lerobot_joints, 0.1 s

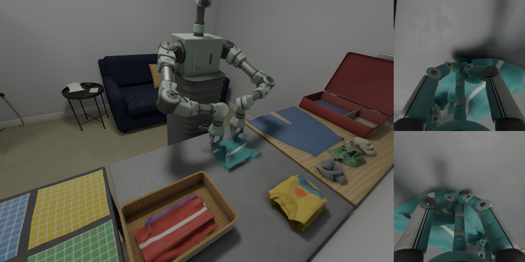R joints 70 28 -100 105 -140 91 116, 426 -102 827, 0 0 -100, -48 88 0, 0, tips 0 -11 146, 3 3 147, -6 4 146. L joints 66 23 -93 101 -145 100 110, 431 62 832, -1 0 -100, 51 86 0, 0, tips 0 9 145, 5 -3 146, -9 -3 146. Torso joints 437. Base. Camera 963 -643 1492, -63 48 -61, 55 83 8
{"right_j1.pos": 70.1, "right_j2.pos": 28.0, "right_j3.pos": -100.3, "right_j4.pos": 105.2, "right_j5.pos": -140.2, "right_j6.pos": 91.3, "right_j7.pos": 115.9, "right_grip.pos": 0, "right_thumb_x.pos": 0.0, "right_thumb_y.pos": -10.7, "right_thumb_z.pos": 146.2, "right_index_x.pos": 3.3, "right_index_y.pos": 3.3, "right_index_z.pos": 147.0, "right_middle_x.pos": -6.2, "right_middle_y.pos": 4.1, "right_middle_z.pos": 146.0, "left_j1.pos": 65.6, "left_j2.pos": 22.6, "left_j3.pos": -92.7, "left_j4.pos": 101.4, "left_j5.pos": -145.3, "left_j6.pos": 99.7, "left_j7.pos": 109.8, "left_grip.pos": 0, "left_thumb_x.pos": 0.0, "left_thumb_y.pos": 9.0, "left_thumb_z.pos": 145.4, "left_index_x.pos": 4.9, "left_index_y.pos": -2.7, "left_index_z.pos": 145.8, "left_middle_x.pos": -8.8, "left_middle_y.pos": -3.3, "left_middle_z.pos": 146.3, "t1.pos": 437.4, "forward.pos": 0.0, "left.pos": 0.0, "turn_left.pos": 0.0}

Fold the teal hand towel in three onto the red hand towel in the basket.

{"right_j1.pos": 72.1, "right_j2.pos": 28.4, "right_j3.pos": -99.5, "right_j4.pos": 106.4, "right_j5.pos": -138.8, "right_j6.pos": 92.9, "right_j7.pos": 115.4, "right_grip.pos": 29, "right_thumb_x.pos": 0.0, "right_thumb_y.pos": 18.6, "right_thumb_z.pos": 125.9, "right_index_x.pos": -30.7, "right_index_y.pos": -17.7, "right_index_z.pos": 110.2, "right_middle_x.pos": 27.8, "right_middle_y.pos": -15.9, "right_middle_z.pos": 113.1, "left_j1.pos": 67.4, "left_j2.pos": 22.8, "left_j3.pos": -92.1, "left_j4.pos": 102.1, "left_j5.pos": -143.8, "left_j6.pos": 101.0, "left_j7.pos": 109.0, "left_grip.pos": 27, "left_thumb_x.pos": 0.0, "left_thumb_y.pos": -18.0, "left_thumb_z.pos": 126.3, "left_index_x.pos": -27.6, "left_index_y.pos": 16.3, "left_index_z.pos": 113.1, "left_middle_x.pos": 26.7, "left_middle_y.pos": 15.8, "left_middle_z.pos": 113.9, "t1.pos": 437.5, "forward.pos": 0.0, "left.pos": 0.1, "turn_left.pos": 0.0}
